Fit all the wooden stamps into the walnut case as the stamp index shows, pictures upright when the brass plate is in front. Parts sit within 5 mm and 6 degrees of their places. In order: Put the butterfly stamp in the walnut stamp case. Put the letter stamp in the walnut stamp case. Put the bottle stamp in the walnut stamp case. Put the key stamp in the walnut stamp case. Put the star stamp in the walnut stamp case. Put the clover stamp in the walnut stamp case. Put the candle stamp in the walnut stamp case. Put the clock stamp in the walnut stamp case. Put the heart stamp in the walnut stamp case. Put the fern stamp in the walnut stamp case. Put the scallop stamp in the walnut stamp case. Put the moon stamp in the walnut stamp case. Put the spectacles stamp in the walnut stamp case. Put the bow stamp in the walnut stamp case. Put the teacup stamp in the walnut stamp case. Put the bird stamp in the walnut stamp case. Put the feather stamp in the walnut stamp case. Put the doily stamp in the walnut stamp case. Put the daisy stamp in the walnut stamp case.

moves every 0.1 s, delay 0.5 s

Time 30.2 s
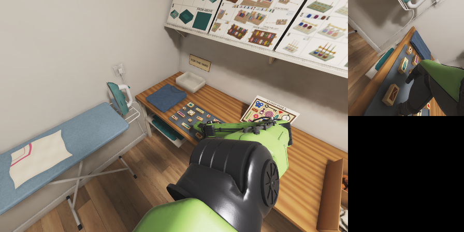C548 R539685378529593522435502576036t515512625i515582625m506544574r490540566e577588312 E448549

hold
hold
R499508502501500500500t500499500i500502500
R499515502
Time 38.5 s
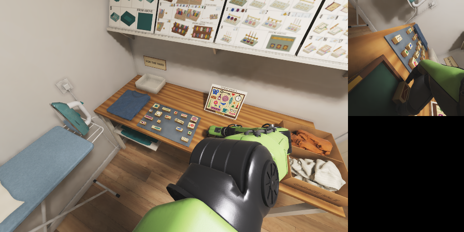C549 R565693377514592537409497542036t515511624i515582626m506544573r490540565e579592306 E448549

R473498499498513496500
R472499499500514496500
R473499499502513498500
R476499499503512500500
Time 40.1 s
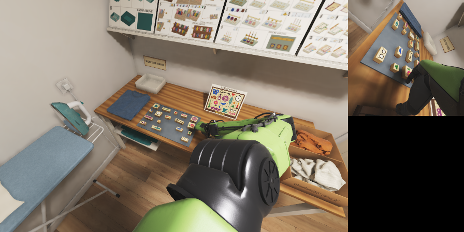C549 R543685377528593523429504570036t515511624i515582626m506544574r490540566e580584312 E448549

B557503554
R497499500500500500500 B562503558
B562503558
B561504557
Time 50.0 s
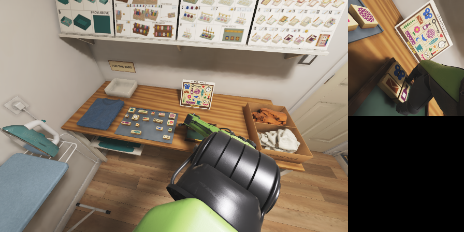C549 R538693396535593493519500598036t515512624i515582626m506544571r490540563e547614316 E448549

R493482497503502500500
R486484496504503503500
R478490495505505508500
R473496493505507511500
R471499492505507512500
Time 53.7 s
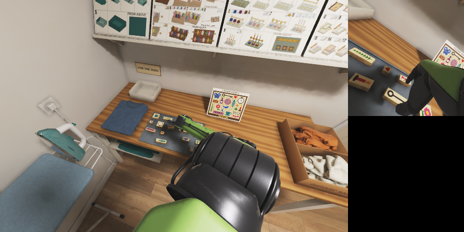C549 R513685390503600504540495592036t515511624i515582626m506544574r490540566e549616311 E448549

R501508499t500502500i500497500m500500501r500500501
R502508499i500494500m500500501r500500501
R501508500499500501500t500505500m500500501r500500501
R500508500m500500499r500500499
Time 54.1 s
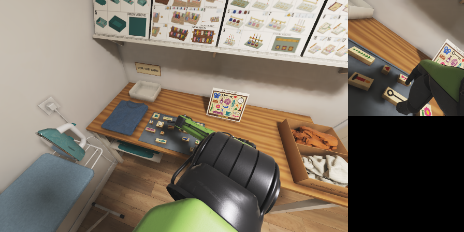C549 R513687390503600503540496592025t515519625i515574625m506544574r490540566e548616311 E448549

R499508500499500501500t500503499i500497499m500500498r500500498
R500508500t500501500i500499500m500501500r500500499
R500508500499500501500m500500501r500500501
R500507500r500500501
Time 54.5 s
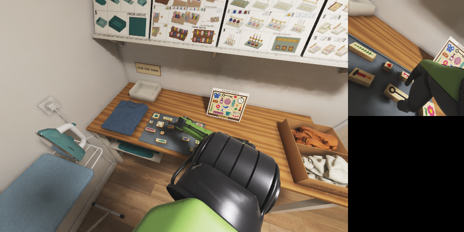C549 R514691390502600502539497592022t515521625i515572626m506543575r490540567e546617311 E448549

R500504500
hold
R500500500
hold
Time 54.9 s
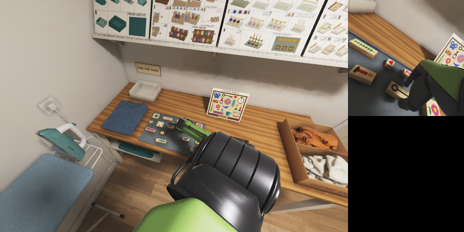C549 R514695390501600501539499592019t515523624i515570626m506544574r490540565e544618310 E448549

Rt500505500i500495500
Rt500506500i500494500
Rt500506500i500494500
Rt500505500i500494500
Rt500501499i500497499
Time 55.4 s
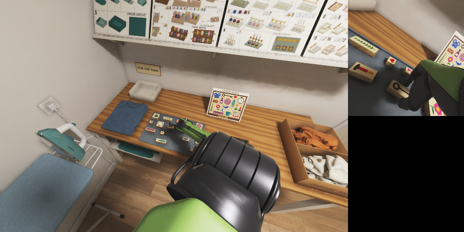C549 R514696390500600500539500592019t515523625i515571626m506543574r490540566e543619310 E448549

Rt500502499i500497499m500500499r500500499
R500498500m500500498r500500498
R500491500501500499500
R500481499502500498500m500500498
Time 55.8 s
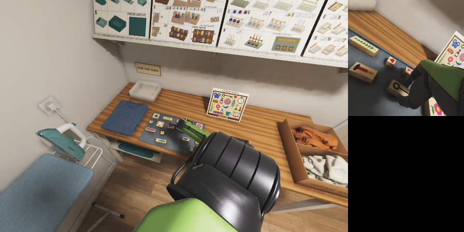C549 R514696390500600500539500592011t515528625i515565626m506543574r490540566e543619310 E448549

R504472498504500497500
R511469497505500497500
R527477494506499497500
R542489490506496497500
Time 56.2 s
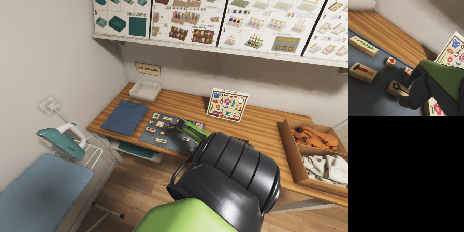C549 R514694390501600501539499592011t515528624i515565626m506544573r490540564e544618310 E448549

R550496489505493498500
R552499489503492499500
R552501489500491499500
R552501489497489500500
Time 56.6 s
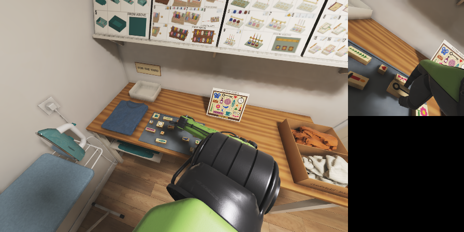C549 R523682388505599509537489592011t515528624i515565626m506544572r490540564e556612310 E448549

R552500490494489500500
R551500490492490500500
R546500491490491501500
R540499492490492501500
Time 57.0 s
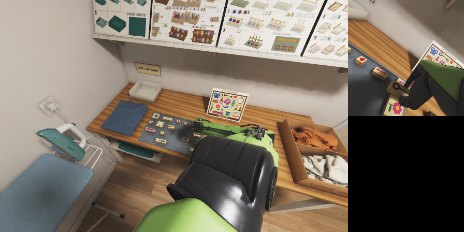C549 R542682384506599513527486595011t515528624i515565626m506544572r490540564e574594311 E448549

R533499494491493501500
R526499495493494501500
R515499497496497500500
R505499499
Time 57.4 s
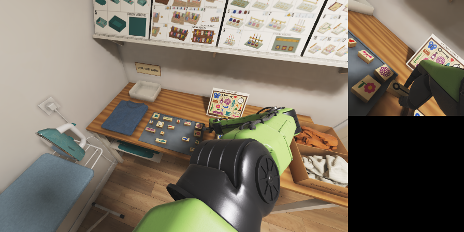C549 R566682380503600501510498600011t515528624i515565626m506544572r490540564e581575316 E448549

hold
hold
B501500499
B506500490
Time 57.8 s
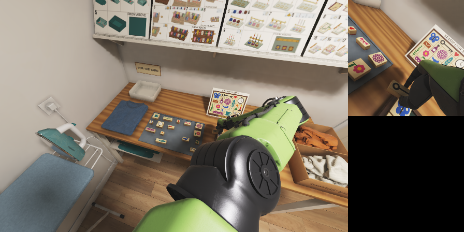C549 R575682378502600493503507600011t515528624i515565626m506544572r490540564e581570319 E448549

B517500473
R500500500 B528499455
R499501501 B535498444
B538498439
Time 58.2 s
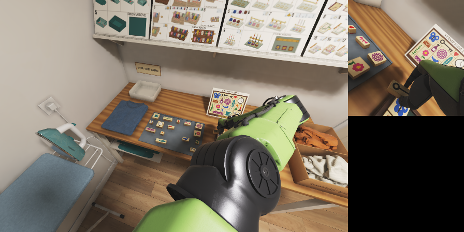C549 R575682378502600493503507600011t515528624i515565626m506544572r490540564e581570319 E448549

B538498442
B532499450
B522499465
B511500483
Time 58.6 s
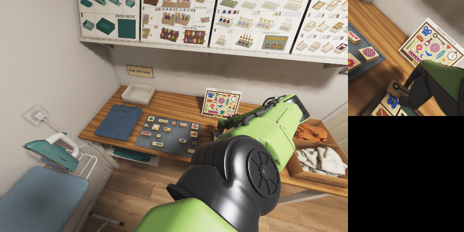C549 R575682378503600493503507600011t515528624i515565626m506544572r490540564e581570319 E448549

hold
R500499499
R499499500
hold
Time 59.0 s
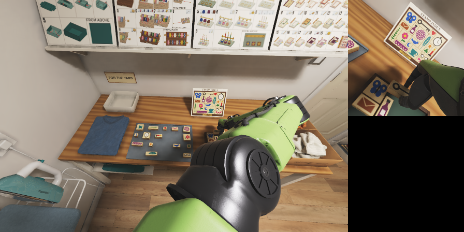C549 R575682377503600493503507600011t515528624i515565626m506544572r490540564e582570318 E448549

hold
hold
hold
R502505500502501502500
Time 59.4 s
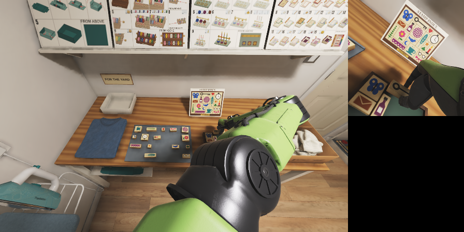C549 R575682378502600493503506600011t515528624i515565626m506544572r490540564e581570319 E448549

R503511501503501503500
R503514500504500502500
R501514499503500501500
R499512499502500501500
